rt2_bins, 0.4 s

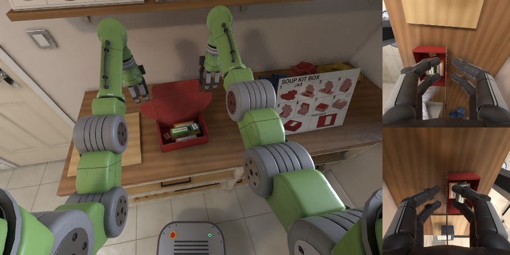R 688 -70 249, -4 10 -99, -97 -25 2, 21, tips 18 -18 147, 18 19 147, -18 19 147, -18 -19 147. L 616 207 248, 1 -11 -99, 97 25 -2, 22, tips 18 19 147, 18 -19 146, -18 -19 146, -18 19 146. Base. Head 0 55. Camera 108 1 746, 57 0 -82, 0 -100 0

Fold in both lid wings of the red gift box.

0 127 128 90 128 128 128 248 128 132 126 128 124 127 128 124 127 128 133 126 127 127 90 128 128 128 236 128 126 127 128 131 127 128 131 127 128 125 127 128 128 128 128 128
